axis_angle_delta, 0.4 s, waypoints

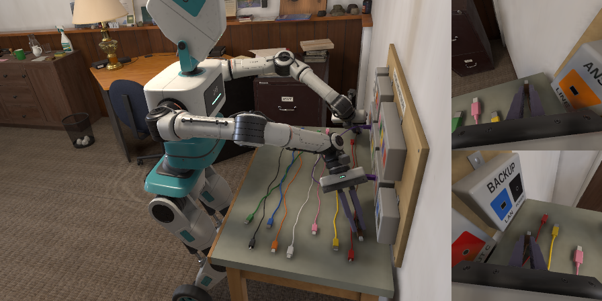R 650 -290 24, 36 -59 -72, -93 -28 -23, 14. L 664 312 23, 30 61 -73, 95 -26 17, 14. Base. Camera 562 -1076 769, -30 80 -52, 95 29 -11

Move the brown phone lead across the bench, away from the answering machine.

right position: -5.9 0.2 5.7; rotation: -0.07 0.71 -0.70 1.9; gripper: 0.0
left position: -5.9 -0.3 5.8; rotation: 0.10 0.50 0.86 1.3; gripper: 0.0
base: 0.0 0.0 0.0
